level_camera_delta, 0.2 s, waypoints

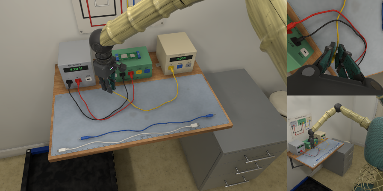R -144 679 650, -1 100 0, -50 0 -86, 10. Camera 755, 1 75 66, 100 -1 0

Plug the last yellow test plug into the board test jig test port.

R546490506500534499490
